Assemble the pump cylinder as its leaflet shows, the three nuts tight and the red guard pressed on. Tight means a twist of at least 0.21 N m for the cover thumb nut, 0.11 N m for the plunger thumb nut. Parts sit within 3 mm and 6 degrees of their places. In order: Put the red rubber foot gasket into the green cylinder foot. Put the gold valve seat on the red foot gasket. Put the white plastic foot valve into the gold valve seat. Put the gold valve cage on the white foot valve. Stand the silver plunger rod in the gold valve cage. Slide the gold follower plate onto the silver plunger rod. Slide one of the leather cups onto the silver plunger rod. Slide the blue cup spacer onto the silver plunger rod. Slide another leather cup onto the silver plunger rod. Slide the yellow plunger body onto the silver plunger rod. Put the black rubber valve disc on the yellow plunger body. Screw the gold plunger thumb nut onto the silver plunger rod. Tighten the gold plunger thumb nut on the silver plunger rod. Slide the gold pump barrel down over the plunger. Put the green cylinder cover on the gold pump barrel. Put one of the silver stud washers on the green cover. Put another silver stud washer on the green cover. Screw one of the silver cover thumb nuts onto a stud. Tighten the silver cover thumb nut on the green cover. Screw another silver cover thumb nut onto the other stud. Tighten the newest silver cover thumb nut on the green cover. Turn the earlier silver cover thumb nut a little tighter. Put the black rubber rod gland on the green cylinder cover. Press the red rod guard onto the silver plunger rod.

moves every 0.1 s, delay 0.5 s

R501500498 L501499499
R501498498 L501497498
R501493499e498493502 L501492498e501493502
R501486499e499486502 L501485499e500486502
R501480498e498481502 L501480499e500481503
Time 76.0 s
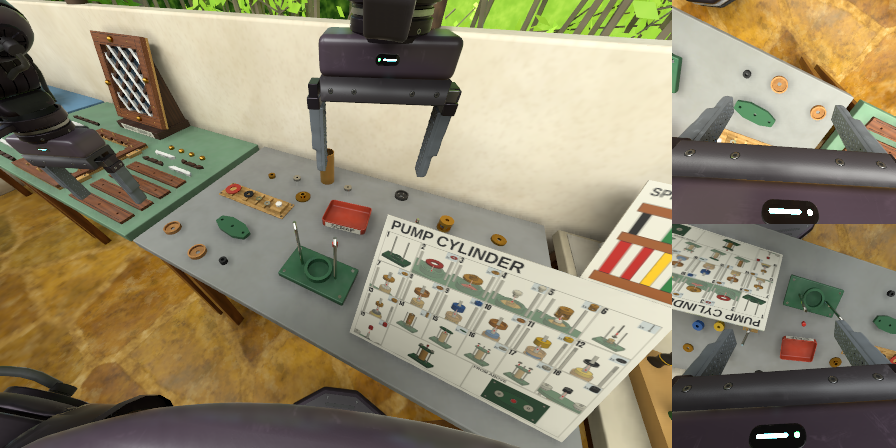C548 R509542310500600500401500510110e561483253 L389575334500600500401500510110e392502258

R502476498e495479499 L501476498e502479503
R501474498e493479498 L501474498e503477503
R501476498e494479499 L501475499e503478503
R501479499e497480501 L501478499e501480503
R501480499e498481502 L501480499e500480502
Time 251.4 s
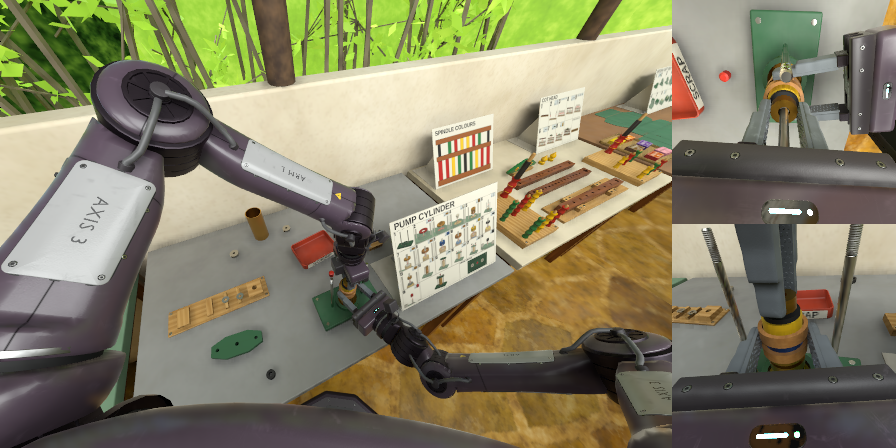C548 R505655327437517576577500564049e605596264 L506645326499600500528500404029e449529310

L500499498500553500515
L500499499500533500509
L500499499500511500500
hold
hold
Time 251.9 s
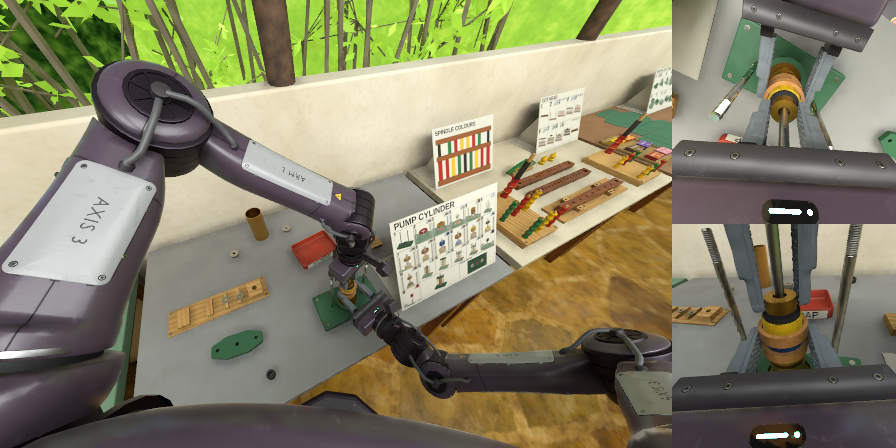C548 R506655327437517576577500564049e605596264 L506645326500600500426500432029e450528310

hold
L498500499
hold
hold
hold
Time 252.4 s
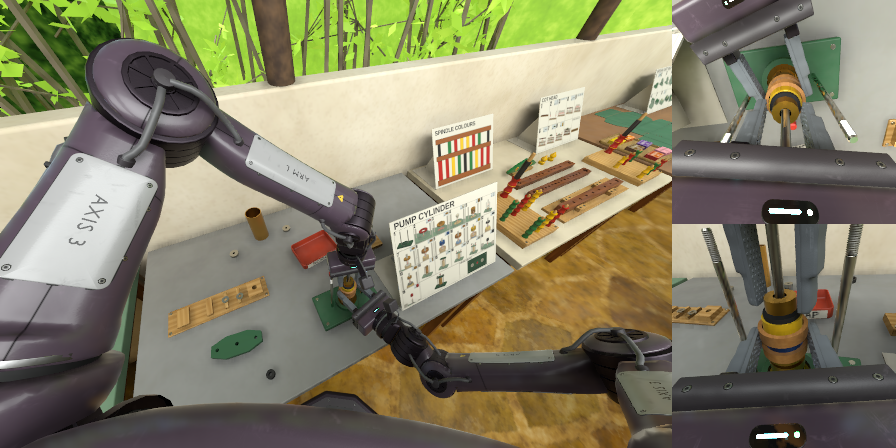C548 R505655327437517576577500564049e605595264 L507645326500600500403500477038e453524308

L499499499500476499500
L499499499500451499500
L498500500500443500500
L499500500500443500500
L499499499500443500500
L499499499500443500500
L499500499500443499500
L499500499500443499500e492516504
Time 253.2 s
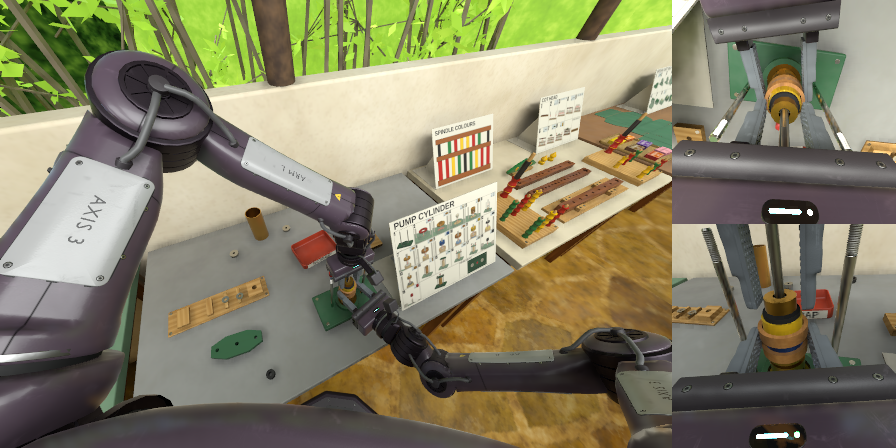C548 R505655327437517576577500564049e605595264 L507645326500600500418500443038e449527310

L499499499500443500500
L499499499500443500500
L499500499500443500500
L499500499500443500500
L499500499500443500500e497512501
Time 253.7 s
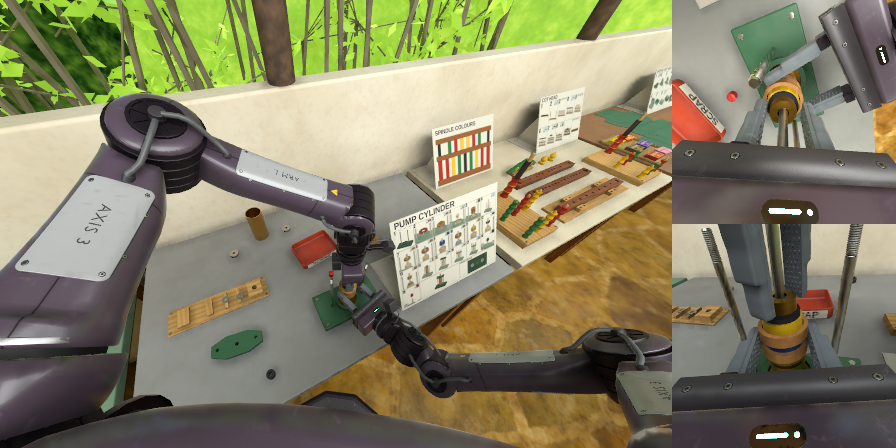C548 R505655327437517576577500564049e605595264 L507645326500600500514500401038e443538313

L499499499500443500500e501502500
L499498500500443500500e501501500
L499499499500443499500e501499500
L499500499500442499500
L499499500500442500500e502500500
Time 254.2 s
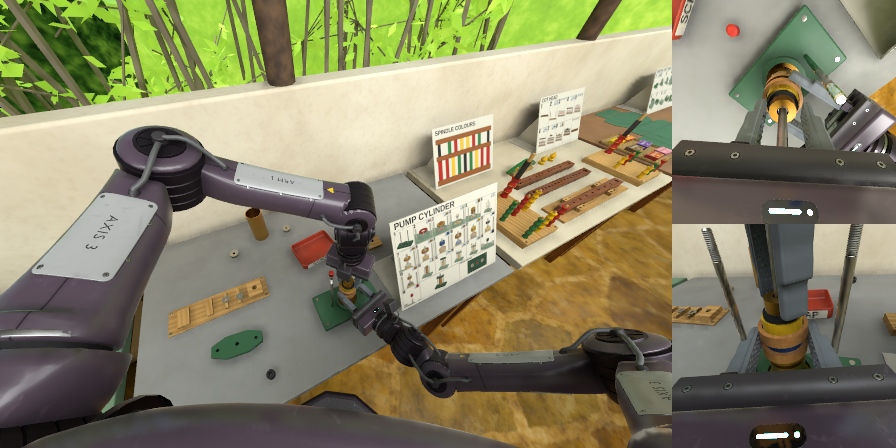C548 R505655327437517576577500564049e605595264 L507645326500600500595500468038e440547315

L498500499499443500500e502497500
L499499499500443500500e502500500
L499500499500443500500e502501500
L499500499500443500500e502501500
L499499499500442500500e502498500
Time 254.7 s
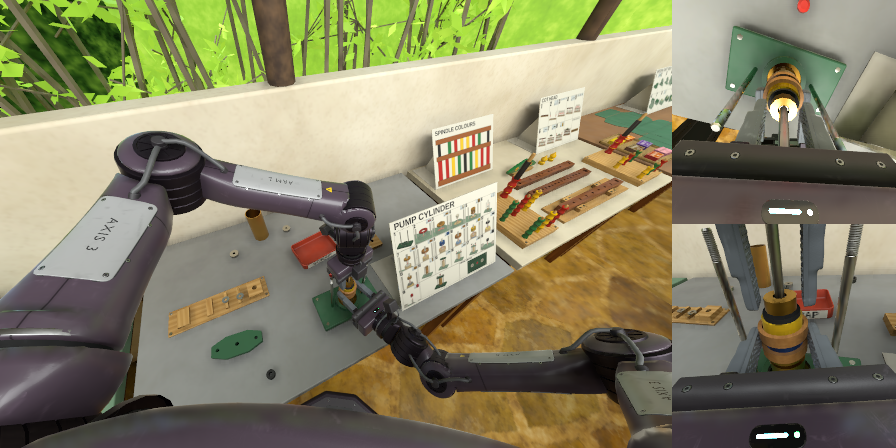C548 R505655327437517576577500564049e605596264 L507645326501600500571499570038e439549315

L499499499500443499500e500502500
L499499499500443499500
L499500499500447500480
L498500499500467500500e501506500
hold
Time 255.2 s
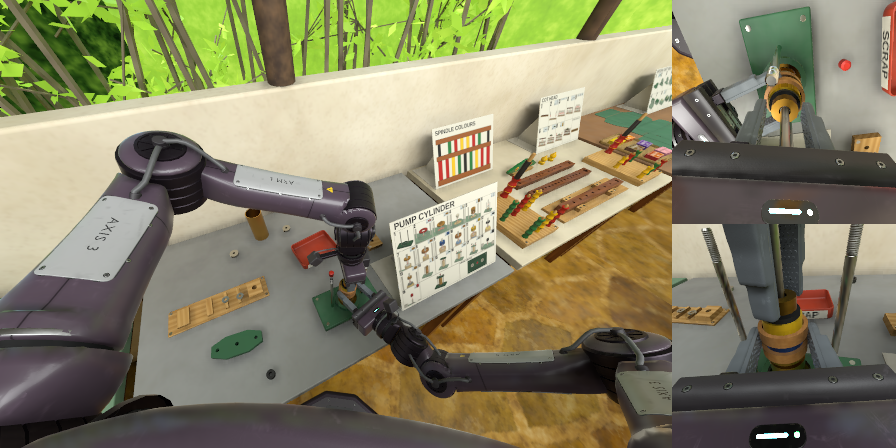C548 R505655327437517576577500564049e605595264 L507645326500600500469500595038e439548315

hold
hold
hold
L500500498499504500500
L500500498499524500500
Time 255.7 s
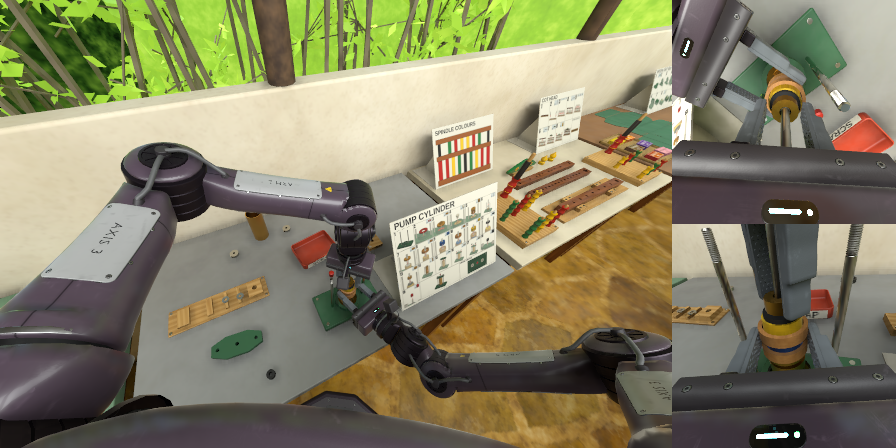C548 R505655327437517576577500564049e606595264 L507645326500600500405500530038e438551315

L500500498500546500500
L500500498500556500500
L500500499500558500500e505485499
L500500499500558500500
L500500498500558500500e507484498
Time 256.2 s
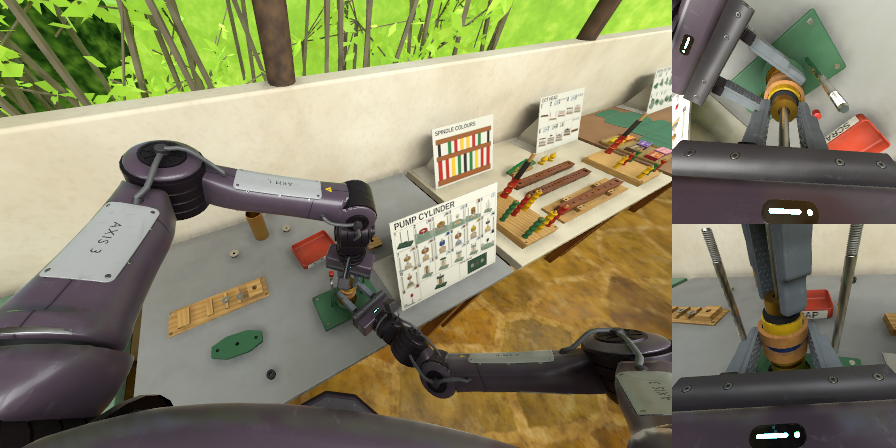C548 R506655327437517576577500564049e605596264 L507645326500600500405500532029e439551315

L500500498500558500500
L500500499500558500500e508484497
L500500499500558500500
L500500498500558500500e511482495
L500500499500557500500
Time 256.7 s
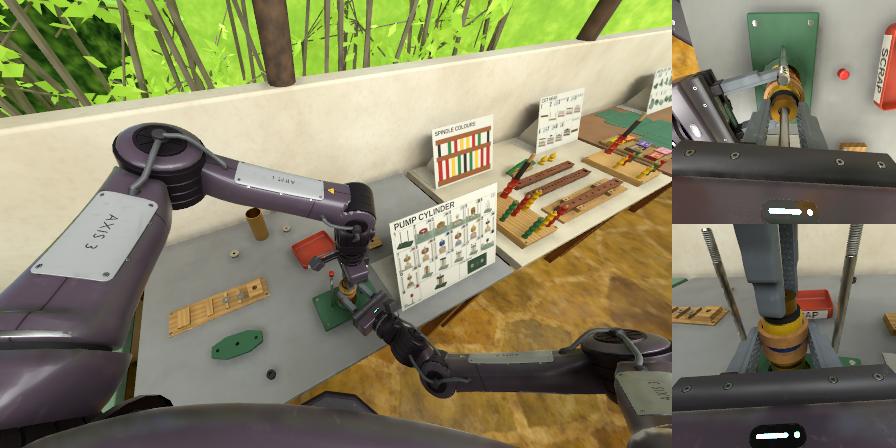C548 R506655327437517576577500564049e605596264 L507646326500600500476500597029e441544315

L500500499500557500500
L500500499500558499500
L499500499500558499500e506493497
L500500499501557500500e501500500
L500500499501557500500e500502501
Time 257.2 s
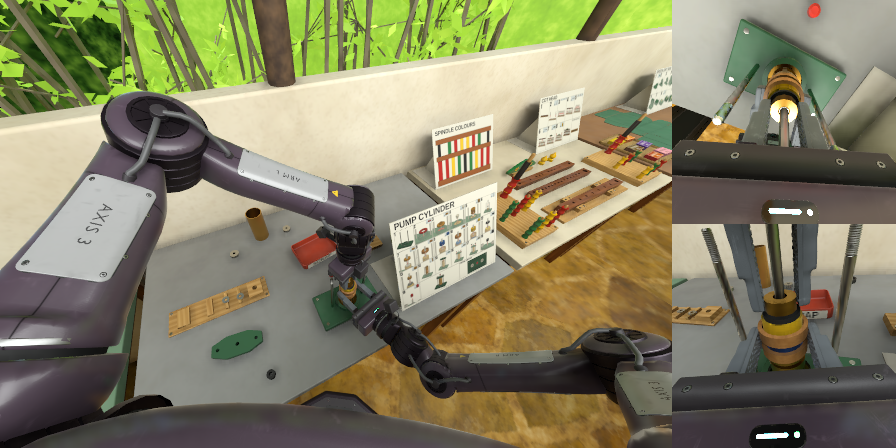C548 R506655327437517576577500564049e606596264 L507646326500600500576500564029e446534313

L500500499500557499500e501500500
L500500499500557499500e500500500
L500500499500557499500e499502501
L500500499500557500500e501500500
L500500499500557500500e501501500
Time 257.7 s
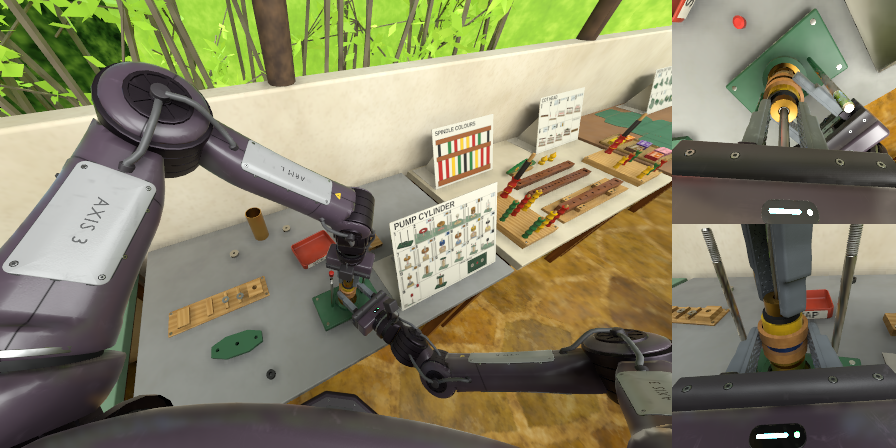C548 R506655327437517576577500564049e605596264 L506645326499600500592501460029e449529311

L500500498500557499500e499503501
L500500499500558499500e499502501
L500500499500557500500e502499500
L500500498500557500500
L500500498500553500515
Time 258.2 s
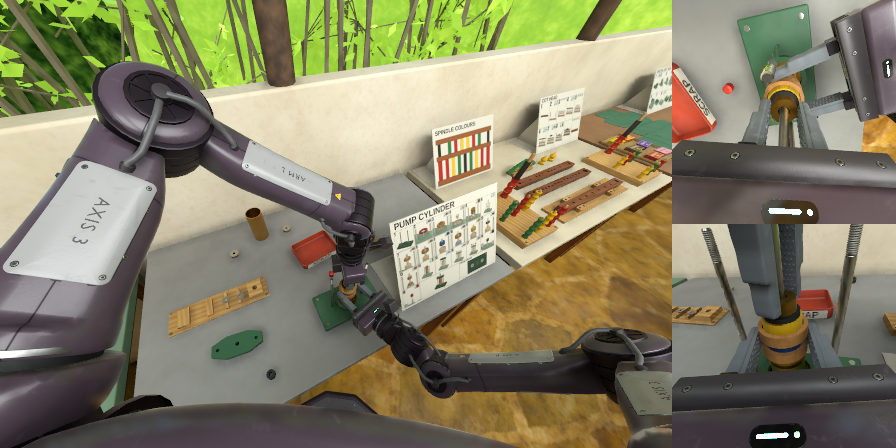C548 R506655327437517576577500564049e605596264 L506646326500600500506500400029e450529310

L500500498500533499509
L500499498500511499500
hold
hold
hold
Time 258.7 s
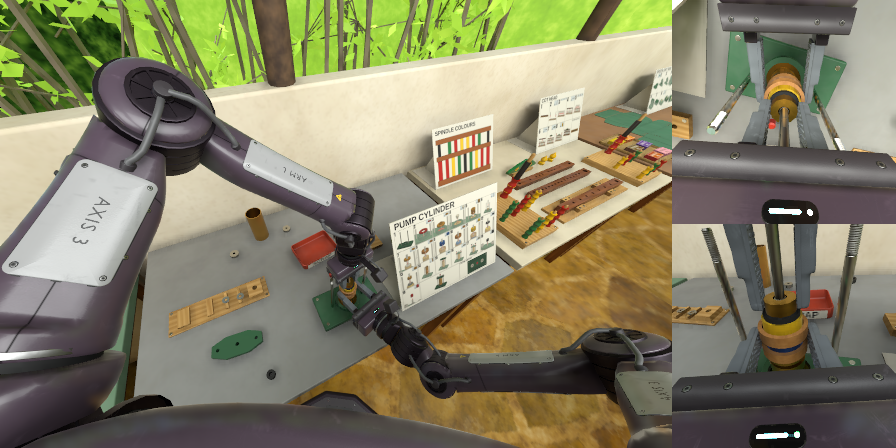C548 R506655327437517576577500564049e605596264 L507646326500600500413500450029e451527310

L498500500500500500500
hold
hold
hold
L499499499500475500500
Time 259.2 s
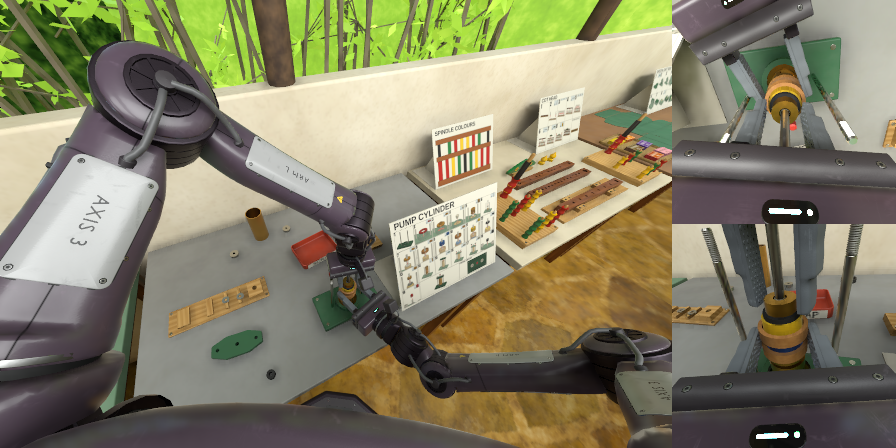C548 R505655327437517576577500564049e605596264 L507646326500600500403500477038e453525308

L499499499500451500500
L499500499500443500500
L499500500500443500500
L499499500500443500500
L499499499500443499500
L499500499500443499500
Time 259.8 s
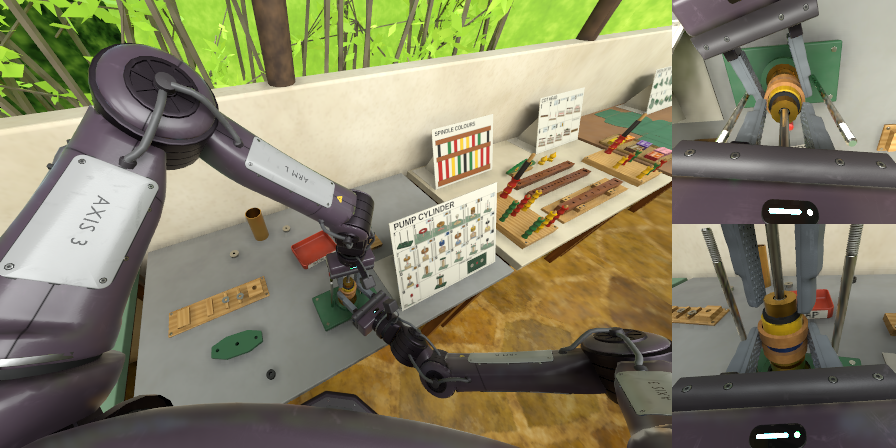C548 R505655327437517576577500564049e605596265 L507646326500600500407500463038e452526309

L498500499500443500500e495515503
L499499499500442500500
L500499499500443500500
L499500499500443500500
L499500499500443500500
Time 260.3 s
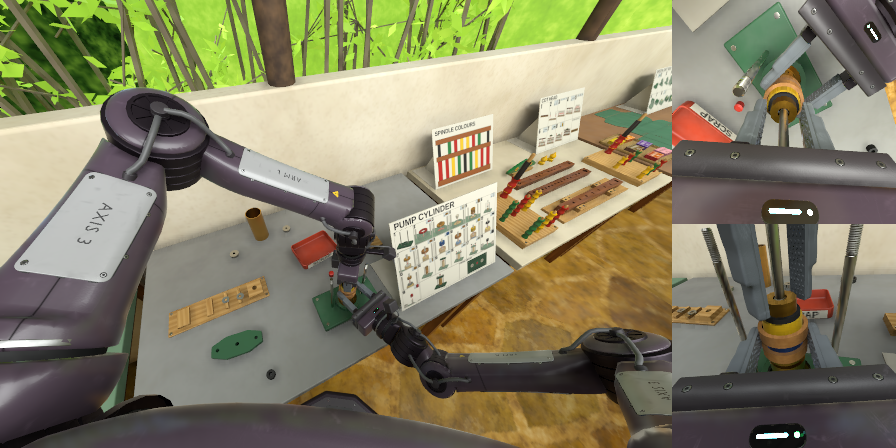C548 R505655327437517576577500564049e605596264 L507646326500600500491500400038e445536313

L499500499500443500500
L499499499500443500500e501503500
L499499499500443500500
L499499499500443500500e502499500
L499500500500443500500e502500500
